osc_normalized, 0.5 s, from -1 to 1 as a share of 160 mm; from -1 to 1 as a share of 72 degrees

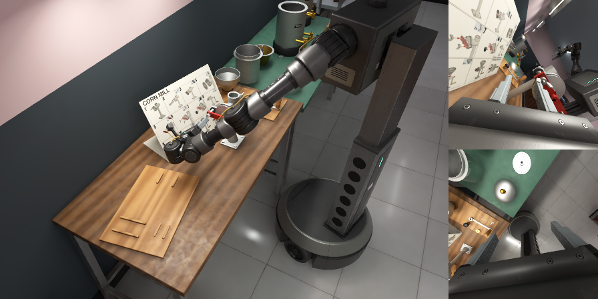R 400 -300 442, 0 0 -100, -42 -91 0, 110. L 438 536 185, 28 -96 0, -68 -20 70, 47. Base. Camera -461 1299 1155, 51 -51 -69, -71 -70 -1

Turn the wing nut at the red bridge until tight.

[-0.003, -0.001, 0.000, 0.000, 0.000, 0.000, -1.00, 0.007, 0.004, 0.130, -0.054, 0.189, 0.001, 0.16, 0.000, 0.000, 0.000]
